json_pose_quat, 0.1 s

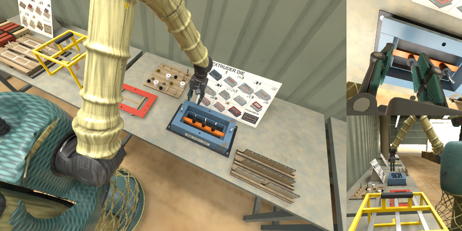R 570 -489 177, 0 -1 -100, -22 -97 1, 46. Base. Camera -53 -471 863, 57 9 -82, 23 -97 5
{"arm": {"position": [0.570, -0.489, 0.177], "rotation": [0.004, 0.994, -0.112, -0.002], "gripper": 0.046}, "base": [0.000, 0.000, 0.000]}

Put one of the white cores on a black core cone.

{"arm": {"position": [0.618, -0.468, 0.170], "rotation": [0.003, 0.994, -0.112, 0.000], "gripper": 0.048}}
